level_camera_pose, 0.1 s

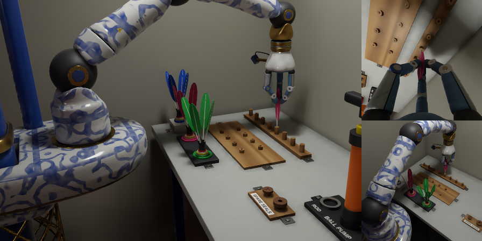R 285 345 1082, 0 100 -1, 97 1 26, 2, tips 0 -10 147, 8 5 147, -7 5 148. Base. Camera 475, -2 35 94, 100 6 0
R571586520500600499597501526002t500500500i500500500m500500500 B500500500

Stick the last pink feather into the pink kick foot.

R571586520500600499597501526000t500505498i496497497m503497496
